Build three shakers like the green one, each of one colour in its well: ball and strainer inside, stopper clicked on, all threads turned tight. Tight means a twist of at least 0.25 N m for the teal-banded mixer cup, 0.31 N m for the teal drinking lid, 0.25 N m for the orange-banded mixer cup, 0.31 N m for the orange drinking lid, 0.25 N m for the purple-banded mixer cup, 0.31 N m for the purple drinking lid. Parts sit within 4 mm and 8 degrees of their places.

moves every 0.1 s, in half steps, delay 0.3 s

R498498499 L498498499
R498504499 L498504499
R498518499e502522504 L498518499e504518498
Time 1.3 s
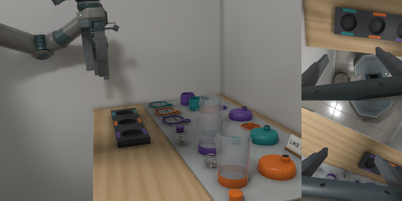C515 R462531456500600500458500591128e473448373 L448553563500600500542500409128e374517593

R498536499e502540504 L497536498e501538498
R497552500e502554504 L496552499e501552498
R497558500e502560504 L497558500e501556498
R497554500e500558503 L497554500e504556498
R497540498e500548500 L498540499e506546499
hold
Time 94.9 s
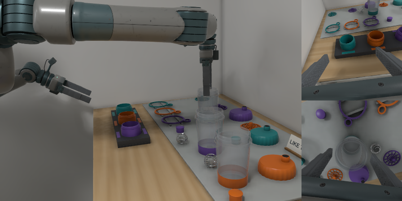C515 R559572536500600500528500596104e529502455 L432574561585550515518500402128e294565558

R497494498500500500490
R493480499500496500490
R485464503500488500500
R450452519500464500500
R410448534500436500500
R374452549500414500500
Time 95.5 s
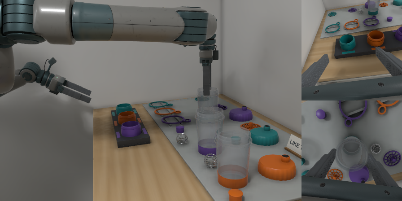C515 R558571536500600500527500596084e529502455 L432574561585550515518500402128e294565558

R354456554500402500500
R347460556500398500500
R345464557500396500500e487496563
R343468558499394502500e482492575
R342470560499394502500
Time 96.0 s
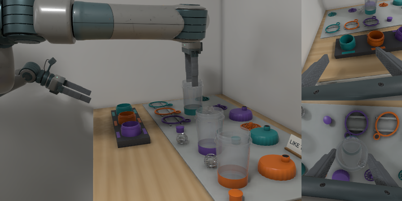C515 R538561544501600500476500597084e528500461 L432574561585550515518500402128e294565558

R341472558499394502500
R341476558499396502500
R343478558502396501500
R343480558502396501500
R347484556502398501500
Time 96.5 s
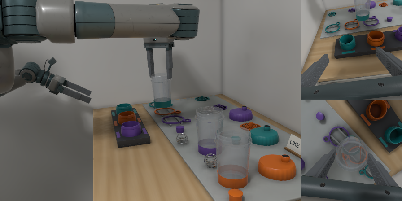C515 R506556557500600500415501553084e524499477 L432574561585550515518500402128e294565558

R357490554500406500500
R387498541500424500500
R421506527500446500500
R456506511500470500500
R480504502
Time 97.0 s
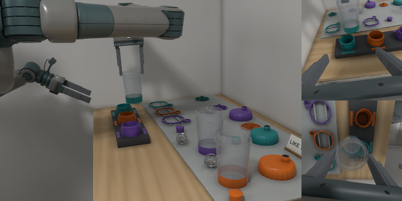C515 R475553570500600500401500483084e514499498 L432574561585550515518500402128e294565558

R493500499502496501500
hold
hold
hold
R500508497500496500500
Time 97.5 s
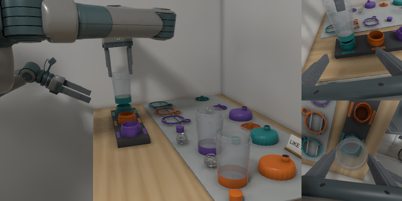C515 R467554573500600500406500465084e512500501 L432574561585550515517500402128e294565558

R500520497500492500500
R500528497
R500530497500502500500
R498520499500530500500
R497510498500562500500
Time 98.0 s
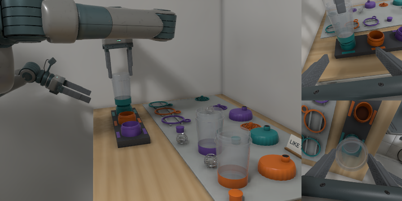C515 R467556573500600500407500463084e512500501 L432574561585550515518500402128e294565558

R498504499500598500500
R500504497498626499500
R500504497498642499500e495504506
R500504497498648499500
R500504497500650500500
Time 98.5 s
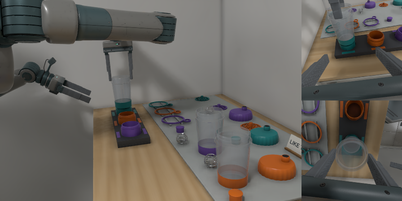C515 R467559573500600501400500499084e512503501 L432574561585550515518500402128e294565558

R500504497500650500500
R500504497500650500500
R500504497500650500500
R500504497500652500500
R500504497500652500500
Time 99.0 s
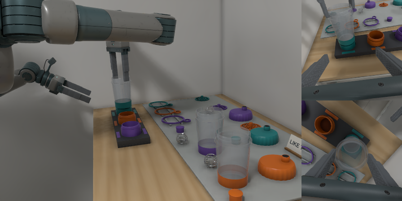C515 R467559573500600500450500586084e512504501 L432574561585550515518500402128e294565558

R500506497500652500500
R500506497500650500500
R500506497500650500500
R500506497500650500500
R500506497500650500500
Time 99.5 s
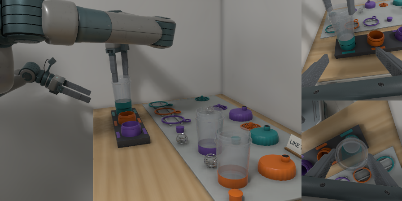C515 R467559573500600500553500585084e511506501 L432574561585550515518500402128e294565558

R500506497500652500500
R498506496500652500500
R497506498500650500500
R498506496500650500500
R498506496500650500500
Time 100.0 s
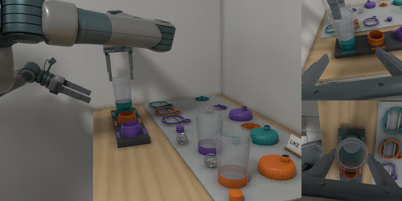C515 R468560573500600500600500494084e510509501 L432574561585550515517500402128e294565558

R498506496500652500500e494518501
R497506498500650500500
R497506498500650500500
R497506498500648500500e495512504
R497506498500634500500e503492500
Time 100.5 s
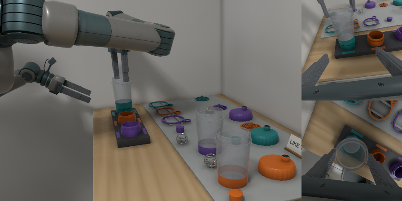C515 R468560573500600500532500405084e509513502 L432574561585550515517500402128e294565557

R496506499500612500500e511470496
R496506499500574500500
hold
hold
hold
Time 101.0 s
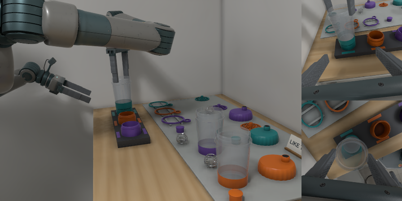C515 R468560573500600500451500413084e509512502 L432574561585550515517500402128e294565558

R498506499
hold
R498502499502502501520
R498496499
R498492499501486498500
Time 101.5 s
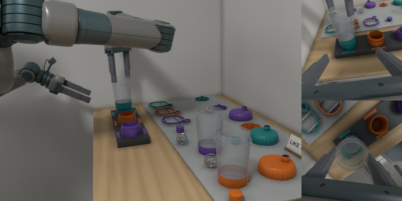C515 R467560573500600499442500419084e510510502 L432574561585550515518500402128e294565558

R497488498501458498500e502488501
R497494498501424498500e502486501
R497496498500396500500
R498498499500376500500
R498498499500366500500
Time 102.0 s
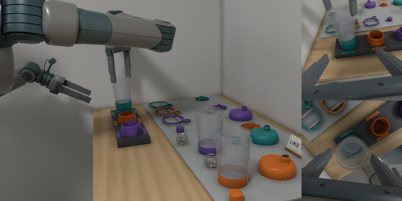C515 R468559573500600500453500412104e510509501 L432574561585550515518500402128e294565558

R498500499500362500500
R498498499500360500500
R498498499500360500500
R498498499500360500500
R497500498500362500500
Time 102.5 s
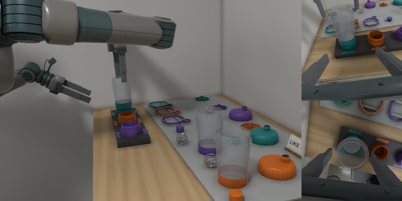C515 R467560573500600500549500413104e511506501 L432574561585550515518500402128e294565557

R497500498500362500500
R498498496500360500500
R500498497500360500500
R498498499500360500500
R498500499500360500500
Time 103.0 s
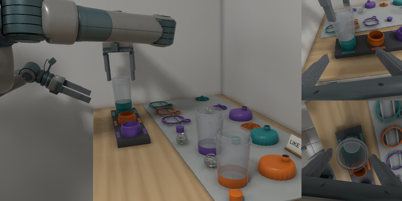C515 R467560573500600500599500485104e511505501 L432574561585550515518500402128e294565557

R498500499500360500500
R498498499500360500500
R498498499500362500500
R498498499500362500500
R498498499500362500500
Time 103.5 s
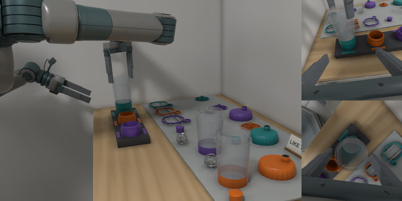C515 R467560573500600500557500582104e512503501 L432574561585550515518500402128e294565557

R498498499500360500500
R497498498500370500500e499486504
R498500496500386500500
R498500496500416500460
R498498499500450500460
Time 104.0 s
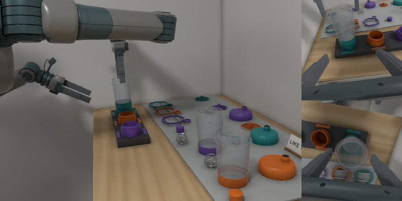C515 R467560573500600500462500593104e512502501 L432574561585550515518500402128e294565557

R498498499500478500460
R498498499500494500490
R497500498500516500490
R497502498498544499490
R498506499498580499500
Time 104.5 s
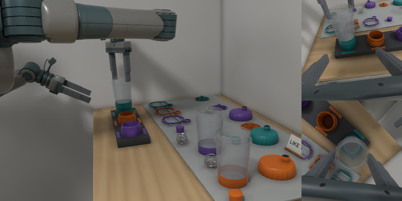C515 R468560573500600500431500572084e512500500 L432574561585550515518500402128e294565558

R500510500498612499500
R500512497498632499500
R500512497500642500500
R500512497500646500500
R501512498500648500500
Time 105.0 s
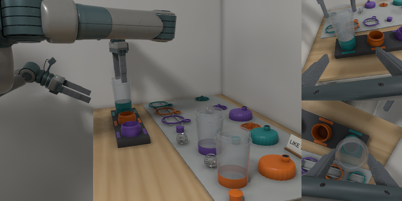C515 R467560573500600500481500598084e512502501 L432574561585550515517500402128e294565558

R501512498500650500500
R501512498500650500500
R500512500500648500500
R501512498500648500500
R501514498500648500500e497514500
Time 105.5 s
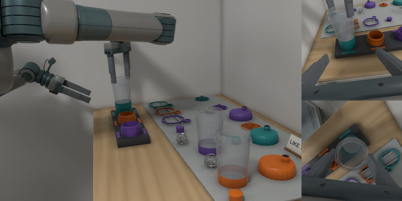C515 R467561573500600500576500565084e512504501 L432574561585550515517500402128e294565558

R500518497500650500500e497514500
R500520497500650500500
R502524497500648500500
R502528497499648502500
R502532497499648502500
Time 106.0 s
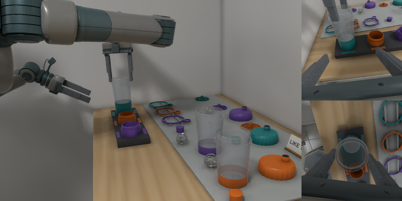C515 R467561573500600500597500475084e511506501 L432574561585550515518500402128e294565558

R502534497497650500500
R502530497498650499500
R502528497498640499500
R502528497500622500500
R502528497500592500500
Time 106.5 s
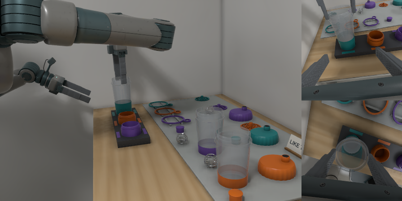C515 R467562573500600501515501401084e510510501 L432574561585550515518500402128e294565558

R502528497500556500500
hold
hold
hold
hold
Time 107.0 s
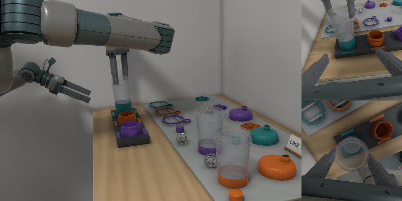C515 R467562573500600501459501409084e510511501 L432574561585550515518500402128e294565558

R501512496
R501500496
R501498496
R500498497500504500520
hold
R498496496500500500500
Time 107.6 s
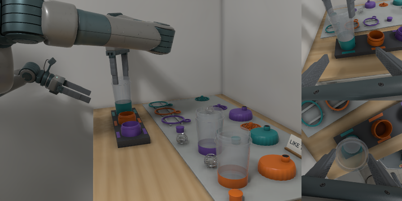C515 R467562573500600500456500410084e510512501 L432574561585550515518500402128e294565558

hold
R498494499
R498478499e501470508
R501460493500498500500e509452502
R519444462500486500500e527444475
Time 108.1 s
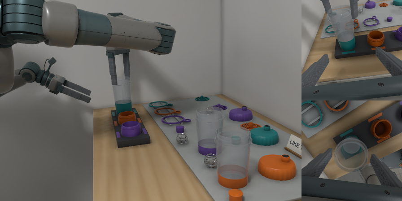C515 R467562573500600500456500410104e510511501 L432574561585550515518500402128e294565558

R539440424500472500500e548440438
R561452385500460500500e568448393
R574470360500454500500e573464364
R579488349499450502500e568478348
R582496346497448500500
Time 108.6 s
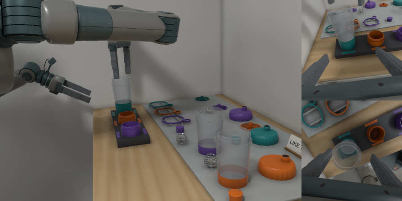C515 R471553566500600500464500407104e514503497 L432574561585550515517500402128e294565558

R582502346497448500500
R580502345498448499500
R580504345498448499500
R582506343498448499500
R580508345499448502500
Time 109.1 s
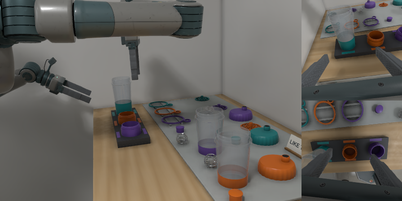C515 R490551532500600501504501400104e529497457 L432574561585550515517500402128e294565558

R580508345499448502500
R580508345498448499500
R580508345498448499500
R580508345498448499500
R581510347500448500500
